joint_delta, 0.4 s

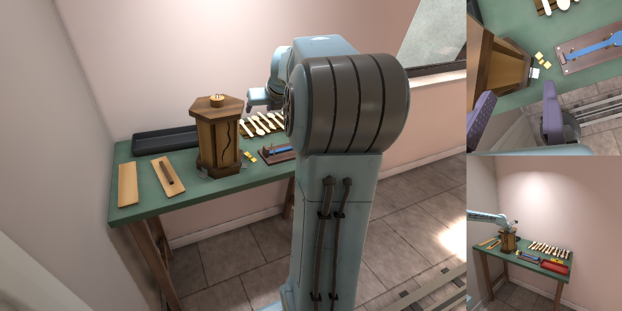R joints 2 12 -23 94 7 49 142, 579 -173 1292, 58 -8 -81, -16 -99 -1, 58. Torso joints 593. Base. Head -21 38. Camera 21 154 1593, 74 -28 -61, -35 -94 0

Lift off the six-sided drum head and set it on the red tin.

R399509495418424492652510 B500500500 E501500
